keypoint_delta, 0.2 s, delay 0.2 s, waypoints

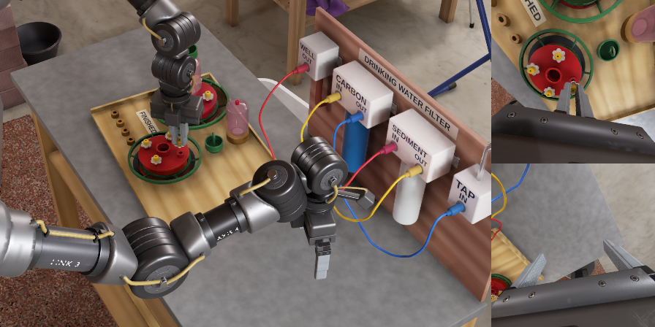R 119 1150 953, 0 100 0, 18 0 -98, 110. L -155 1284 1388, 0 100 0, 98 0 -22, 11. Camera 1388, 0 70 71, 100 0 0

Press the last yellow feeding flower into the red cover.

R501500501500501500499501500 L500524500490500503510500497
